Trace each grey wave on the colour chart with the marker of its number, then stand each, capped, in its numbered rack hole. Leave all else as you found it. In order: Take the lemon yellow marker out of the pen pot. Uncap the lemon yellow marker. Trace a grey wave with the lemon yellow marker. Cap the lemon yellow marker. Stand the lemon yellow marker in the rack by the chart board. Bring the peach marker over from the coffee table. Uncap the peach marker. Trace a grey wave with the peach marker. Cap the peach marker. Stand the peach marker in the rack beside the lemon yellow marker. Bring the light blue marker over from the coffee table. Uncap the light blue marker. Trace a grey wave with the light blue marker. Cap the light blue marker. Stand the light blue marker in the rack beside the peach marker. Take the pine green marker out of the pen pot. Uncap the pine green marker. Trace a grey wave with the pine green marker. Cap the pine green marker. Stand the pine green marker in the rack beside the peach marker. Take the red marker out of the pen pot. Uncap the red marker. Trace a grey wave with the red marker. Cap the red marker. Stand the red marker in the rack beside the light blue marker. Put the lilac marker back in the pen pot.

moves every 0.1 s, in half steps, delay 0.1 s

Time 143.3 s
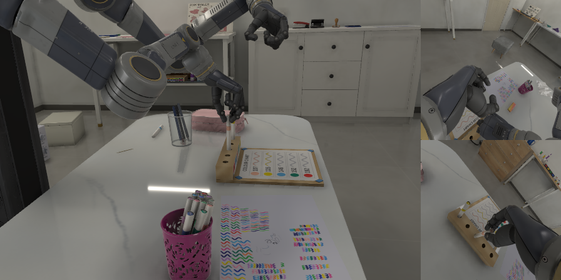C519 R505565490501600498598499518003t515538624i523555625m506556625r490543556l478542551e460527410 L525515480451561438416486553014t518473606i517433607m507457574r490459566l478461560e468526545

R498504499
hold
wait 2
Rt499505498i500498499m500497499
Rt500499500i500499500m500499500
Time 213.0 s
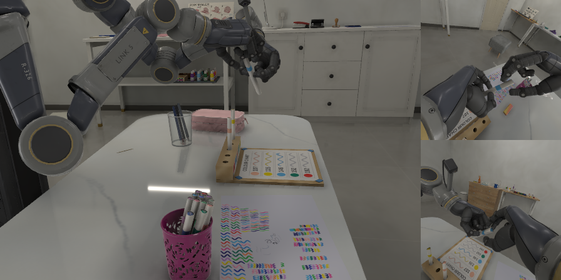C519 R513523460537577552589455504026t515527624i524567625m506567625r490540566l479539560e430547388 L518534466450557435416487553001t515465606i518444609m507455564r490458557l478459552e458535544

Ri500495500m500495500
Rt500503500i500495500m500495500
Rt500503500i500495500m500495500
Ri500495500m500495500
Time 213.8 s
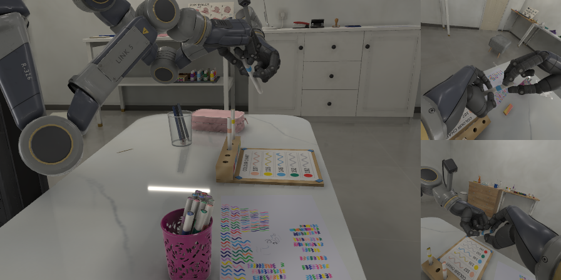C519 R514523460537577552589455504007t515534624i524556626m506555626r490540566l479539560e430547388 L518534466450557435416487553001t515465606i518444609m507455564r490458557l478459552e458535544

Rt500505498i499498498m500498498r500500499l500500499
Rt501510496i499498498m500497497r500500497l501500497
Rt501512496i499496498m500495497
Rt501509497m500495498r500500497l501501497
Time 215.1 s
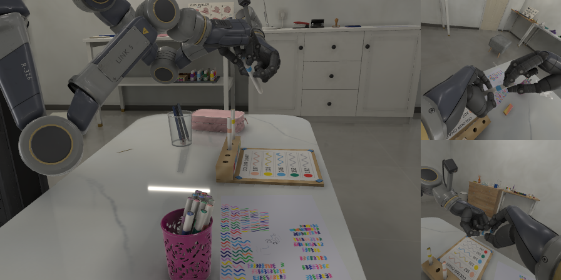C519 R514523460537577552589455504003t515536624i523554625m506553625r490541558l479540552e430547388 L518534466450557435416487553001t515465606i518444609m507455564r490458557l478459552e458535544

Lt500502500i500498500
Lt500503500i500497499
Rt500509497r500501499l500501499 Lt500504501i499495500
Lt500507501i499490500m500501503r500500502l500500502
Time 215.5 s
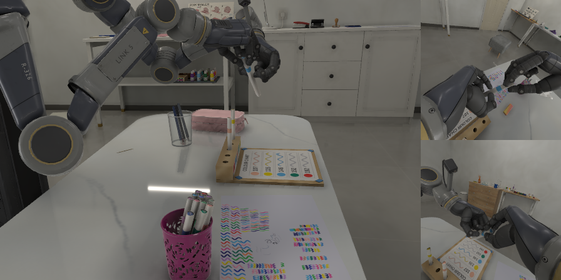C519 R513523460537577552589455504002t517536623i524554625m506553625r490542557l478541551e430547388 L518534466450557435416487553003t515467606i518442609m507455564r490458557l478459552e458535544

Rt499507498m500496498r500501499 Lt501507500i499492499m500501506r500503503l501502503
Rt498505499i499496499m500497499 Lt501503499m500500506r500502506l501502505
Lt502500499m500500506r500501505l500500503
Rt499506498 Lt501499500m500501505r500500504l500500503
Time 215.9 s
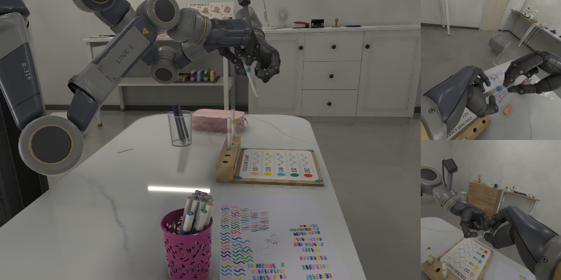C519 R513523460537577552589455504003t516536624i524554625m506553625r490543556l478542551e430547388 L518534466450557435416487553014t516474607i517434608m507456568r490459559l478460554e458535544

Rt500507498m500497498 L501496504t501500500
L506490509r500500502l501501503
R498500501 L513482517r500500502
R498500501498500501500t499507498i499496498 L517476525
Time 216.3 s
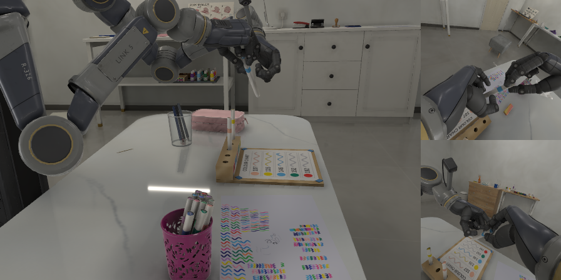C519 R513523460537577552589455504003t516536624i524554626m506553625r490543556l478542551e430547388 L519534466450557435416487553014t517474606i517433608m507457574r490460564l478461558e459534545

R494508510493500504500t499508498 L519474534
R490518519484500510500m500496498 L519478543
R486530533475500517500 L516484545
R482542544466500521500 L509494541
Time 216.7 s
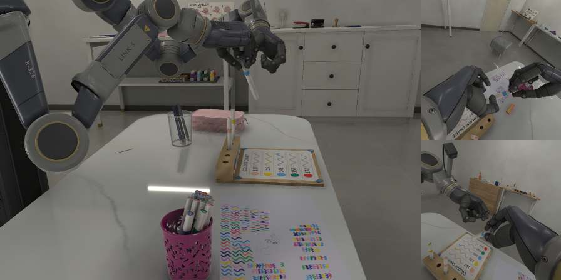C519 R513524461535580549590457506003t516536624i524554625m506553625r490543556l478542551e433545389 L523529473450557435416487553014t517474606i517433608m507457574r490460566l479461560e462530547

R482548548461500525500e579454525 L503498528
R480550549459500525500t500509497i499495498
R479550547459500525500t500510497m500495498
R481550546463500524500
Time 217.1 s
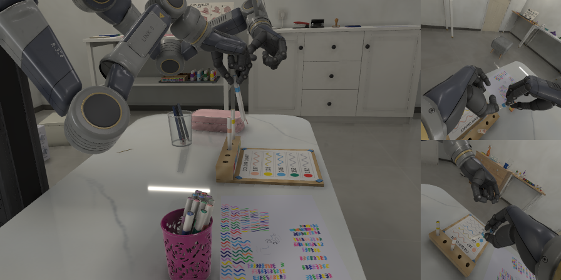C519 R508536471518596522596479516003t516536624i524554625m506553625r490543556l478542551e448536395 L525528481450557435416487553014t517474606i517433608m507457574r490460566l479461560e461529549

R483550538470500520500 L498498499
R488552524479500514500
R493546512489500507500
R497532503
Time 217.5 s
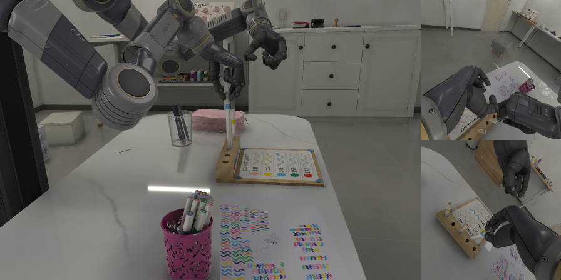C519 R504548479503600499598498519003t516536624i524554625m506553625r490543556l478542551e456531406 L525528481450557435416487553014t517474606i517433608m507457574r490460566l479461560e461529549

R498518499
hold
R498500499500500500500
hold
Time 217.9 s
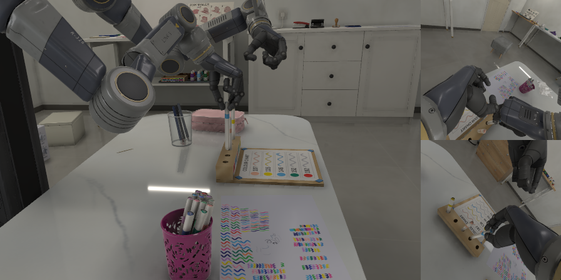C519 R504553479502600497598499518003t516536624i524554625m506553625r490543556l478542551e455532406 L525528481450557435416487553014t517474606i517433608m507457574r490460566l479461560e461529549

hold
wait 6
L497498497
hold
hold
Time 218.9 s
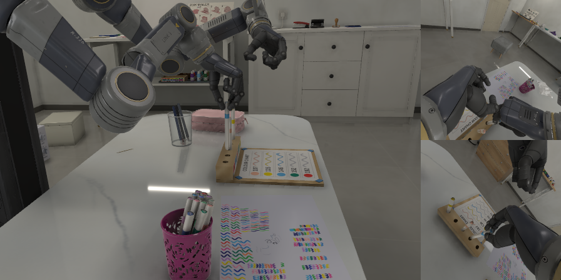C519 R504553479501600497598499519003t516536624i524554625m506553625r490543556l478542551e455532406 L525528481450557435416487553014t517474606i517433608m507457574r490460566l479461560e461529549

hold
R498504499
R498510499
R498512499498500499500
R498510499
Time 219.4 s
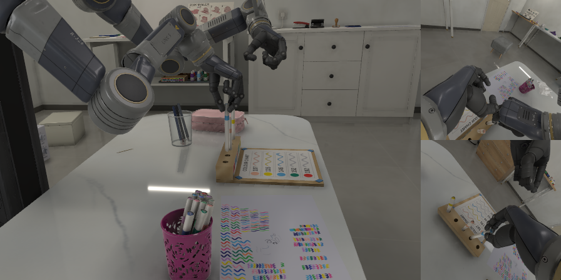C519 R504555479501600497598499518003t516536624i524554625m506553625r490543556l478542551e454533406 L525528480450557435416487553014t517474606i517433608m507457574r490460566l479461560e461529549

hold
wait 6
R498500499
hold
R498500499
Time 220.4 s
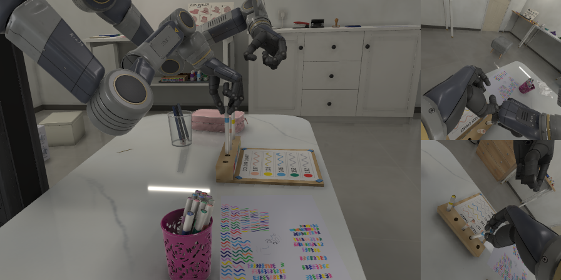C519 R504556479502600496598499519003t516536624i524554625m506553625r490543556l478542551e454533406 L525528480450557435416487553014t517474606i517433608m507457574r490460566l479461560e461529549

R498502499
R498504499e503498495
R498506499
R498506499
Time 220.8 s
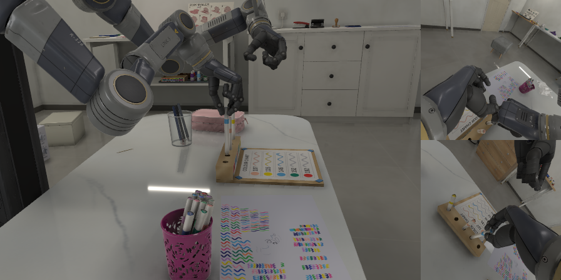C519 R504557479502600496598499518003t516536624i524554625m506553625r490543556l478542551e454533405 L525528480450557435416487553014t517474606i517433608m507457574r490460566l479461560e461529549

R498508499
R500506500
R500504500
hold
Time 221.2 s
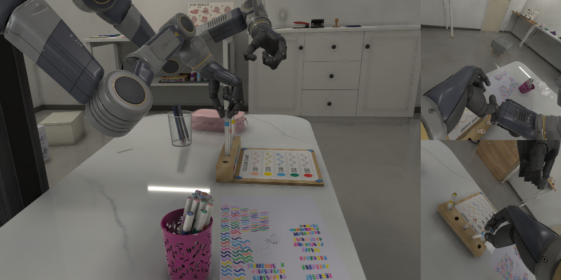C519 R504559479502600496598499519003t516536624i524554625m506553625r490543556l478542551e453534405 L525528480450557435416487553014t517474606i517433608m507457574r490460566l479461560e461529549

R498500499
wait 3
R498504499
R498510499
R498516499
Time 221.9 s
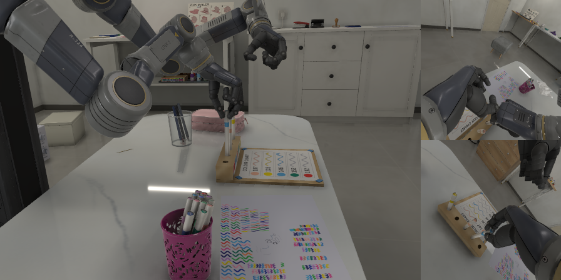C519 R504559479502600496598499519003t516536624i524554625m506553625r490543556l478542551e453534405 L525528480450557435416487553014t517474606i517433608m507457574r490460566l479461560e461529549

R498520499t499510497i499496499m500494497
R499520498
R499520498
R498518499
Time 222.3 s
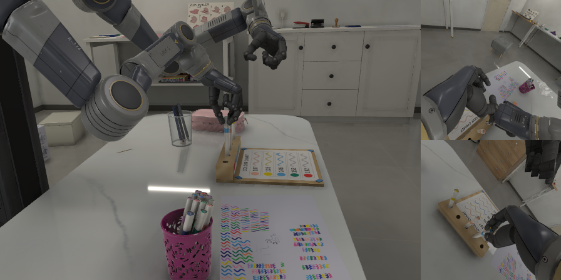C519 R504564479502600496598499519003t516536624i524554626m507553625r490543556l478542551e451536405 L525528480450557435416487553014t517474606i517433608m507457574r490460566l479461560e461529549

R498512499
hold
hold
R498500499
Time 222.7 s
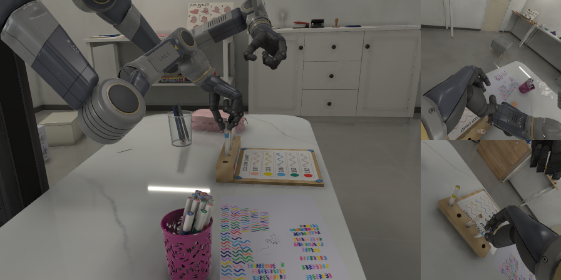C519 R504566479502600496598499519003t516536624i524554626m507553625r490543556l478542551e450537404 L525528480450557435416487553014t517474606i517433608m507457574r490460566l479461560e461529549

hold
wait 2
Rt499506498i499497499m499496498
Rt500501500i500499500m500499500
Rt500499500i500501500m500501500
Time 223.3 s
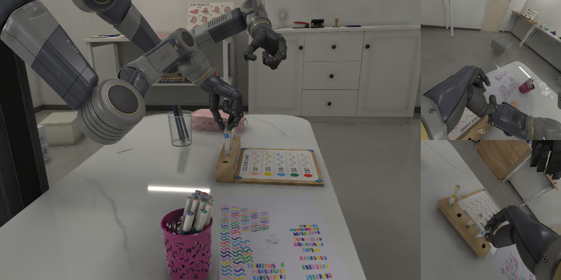C519 R504567479502600496598499519003t516536624i524554626m507553625r490543556l478542551e450537404 L525528480450557435416487553014t517474606i517433608m507457574r490460566l479461560e461529549

Rt500498500i500503500m500503500
Rt500497500i500504500m500504500
Rt500495500i500507500m500507500r500500501l500500501
Rt499494500i500508500m500509500r500499504l500498504
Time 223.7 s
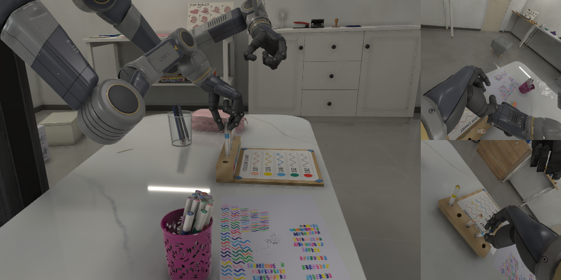C519 R503567479502600496598499519008t516534624i524557626m506556626r490543556l478542551e450537404 L525528480450557435416487553014t517474606i517433608m507457574r490460566l479461560e461529549

Rt499497500r500497505l500499503
Rr500498506l501499504
hold
R499496498t500499500l501498504
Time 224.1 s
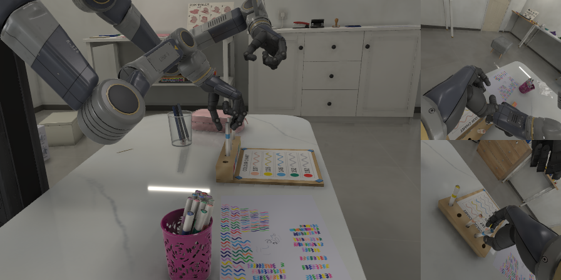C519 R504567479502600496598499519021t515529624i524565626m506565626r490540561l478541554e450537404 L525528480450557435416487553014t517474606i517433608m507457574r490460566l479461560e461529549

R499486498r500500502
R498474499r500500502l501499503
R497460497r500500502
R498452484500502500500t500496500i500504500m500504500r500500502l500500501
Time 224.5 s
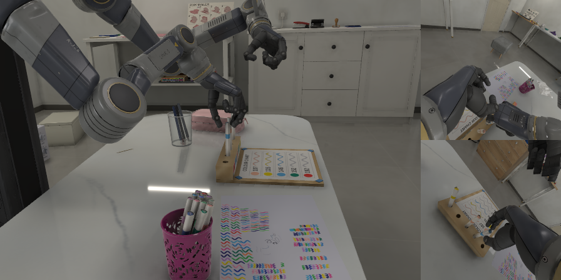C519 R503564479502600496598499518022t515528624i524565626m506565626r490540564l479539558e451536405 L525528480450557435416487553014t517474606i517433608m507457574r490460566l479461560e461529549

R496458462501504502500e507490480
R492472438501508504500
R491486418500510506500
R489496404500512508500
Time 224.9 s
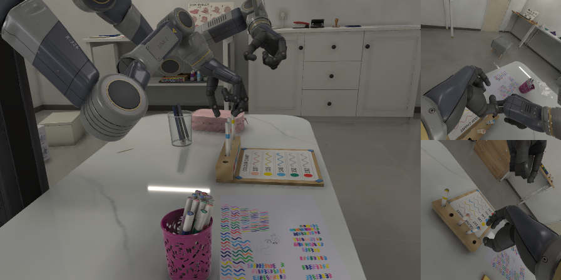C519 R503555471500600496599500515029t515525624i524569626m507569626r490540566l478539559e451535400 L525528480450557435416487553014t517474606i517433608m507457574r490460566l479461560e461529549

R488498400500512508500
R488498400498512509500e463514452
R488498400498512509500e463512454
R488498400500512508500e458512459
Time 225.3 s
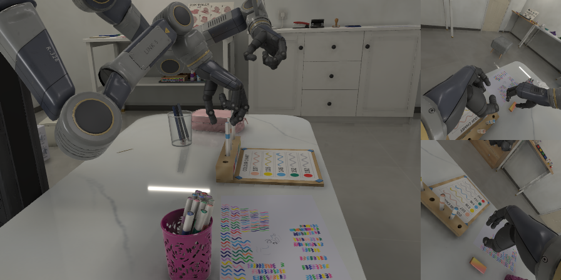C519 R501555449494600497600506506030t515525624i524569626m507569626r490540566l478539559e443539390 L525528480450557435416487553014t517474606i517433608m507457574r490460566l479461560e461529549

R489498402500512508500e458512465
R490498399498514509500e461510469
R488498400498514509500e463508470
R488498400498512507500e464504472
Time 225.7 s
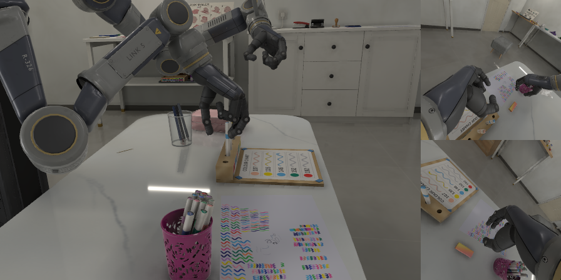C519 R498555427487599497599512496030t515525624i524569626m507569626r490540566l478539559e433542381 L525528480450557435416487553014t517474606i517433608m507457574r490460566l479461560e461529549

R489498402500512508500
R491498401500512508500
R490498399498512509500
R488498400498512509500
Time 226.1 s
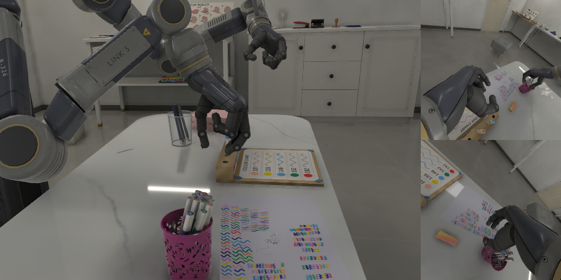C519 R496554405481598499597518487030t515525624i524569626m507569626r490540566l478539559e425543376 L525528480450557435416487553014t517474606i517433608m507457574r490460566l479461560e461529549

R488496400500512506500
R491496401500514506500e484488471
R490498405500512506500e488484468
R490498414500510506500
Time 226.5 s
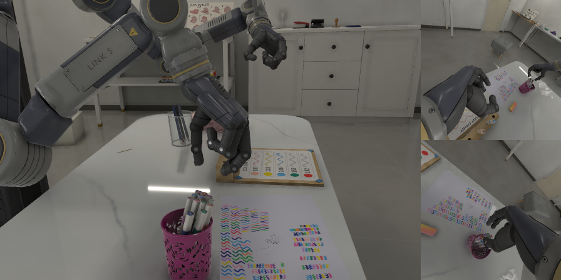C519 R494554383476597501594524478030t515525624i524569626m507569626r490540566l478539559e420542371 L525528480450557435416487553014t517474606i517433608m507457574r490460566l479461560e461529549

R492498436499508504500
R496498460499506504500
R497498482
hold
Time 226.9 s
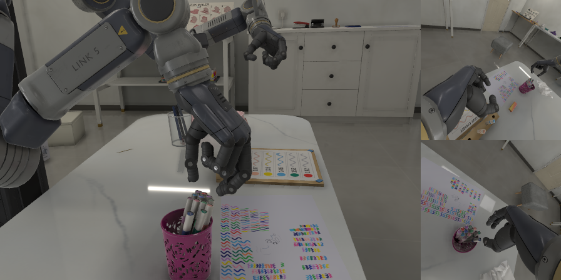C519 R492554369472596502592527472030t515525624i524569626m507569626r490540566l478539559e419540367 L525528480450557435416487553014t517474606i517433608m507457574r490460566l479461560e461529549

hold
hold
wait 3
R497508505
R494516508
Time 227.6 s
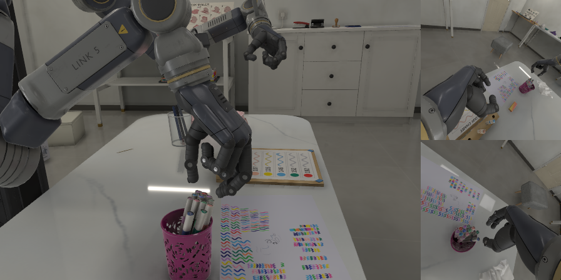C519 R492554368471596502592528471030t515525624i524569626m507569626r490540566l478539559e419540366 L525528480450557435416487553014t517474606i517433608m507457574r490460566l479461560e461529549

R493524512
R491532515
R490534511498500499500
R489532507
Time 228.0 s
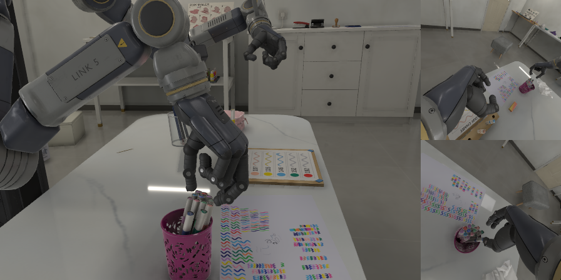C519 R491559370471596502592528471030t515525624i524569626m507569626r490540566l478539559e416543370 L525528480450557435416487553014t517474606i517433608m507457574r490460566l479461560e461529549

R488532503
R490530501
R490524501
R492518502
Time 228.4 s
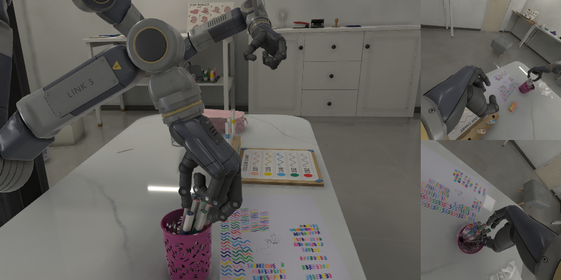C519 R489566371472596502592527471030t515525624i524569626m507569626r490540566l478539559e411547375 L525528480450557435416487553014t517474606i517433608m507457574r490460566l479461560e461529549

R496508501
hold
hold
Rt500506500i500493499m500494499
hold
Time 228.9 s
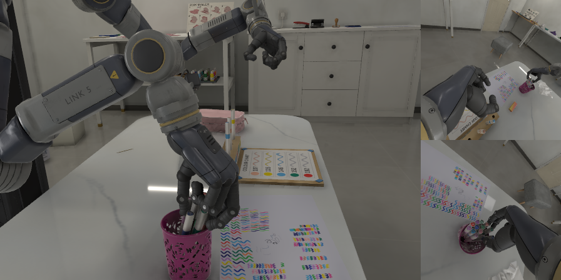C519 R488569371472596501592527471030t515525624i524569626m507569626r490540566l478539559e410548376 L525528480450557435416487553014t517474606i517433608m507457574r490460566l479461560e461529549

Rm500494500
Rt500504500i499496500m500495500
Rt500504500i499496500m500495500
Rt500504500m500495500
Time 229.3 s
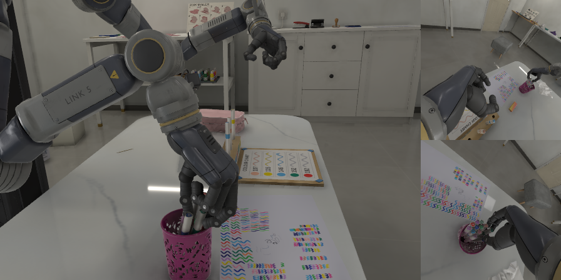C519 R488569371472596501592527471017t515531624i524562625m506562625r490540566l478539559e410548376 L525528480450557435416487553014t517474606i517433608m507457574r490460566l479461560e461529549

Rt500504500i500496500m500495500
Rt500504500i500496500m500495500
Rt500501500i500496500m500499500
Rt500500499i500495500
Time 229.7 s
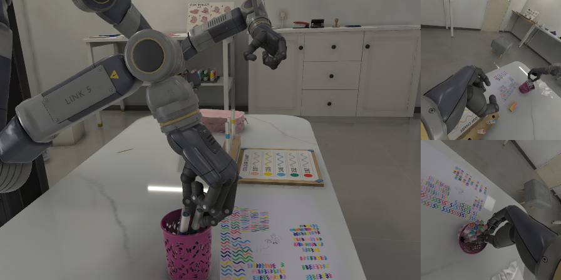C519 R488569371472596501592527471008t515534625i524558625m507557626r490540566l478539559e410548376 L525528480450557435416487553014t517474606i517433608m507457574r490460566l479461560e461529549

Ri500495500
Ri500495500
Rt500505499i500500499m500497499
Rt501510498i499499499m499495498r500500498l501501498
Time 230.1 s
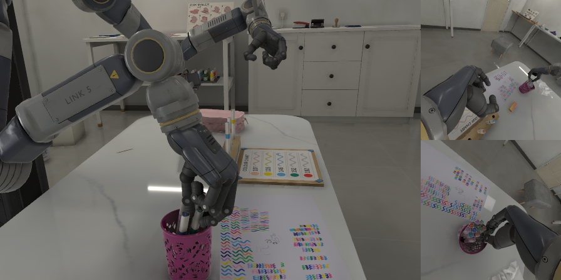C519 R488569371472596501592527471007t515533624i524552626m507557626r490540566l478539559e410548376 L525528480450557435416487553014t517474606i517433608m507457574r490460566l479461560e461529549

Rr500500497
Ri499498499l501501497
Rt500506498i499497498m500495497r500500497
Rt499506498r500500497l500500498
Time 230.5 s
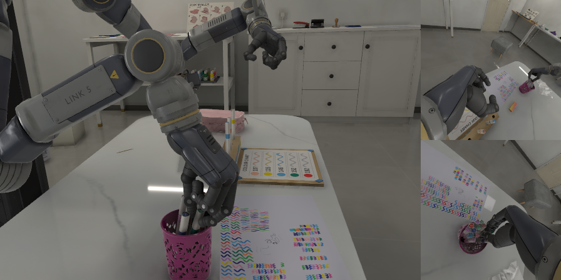C519 R488569371472596501592527471003t516537624i523553625m506557626r490540564l479540557e410548376 L525528480450557435416487553014t517474606i517433608m507457574r490460566l479461560e461529549

Ri500498499m500494498r500500497l500500498
hold
Rt499507498r500501497l500501498
R500496500t499508498l500501498 L496500491501500498500
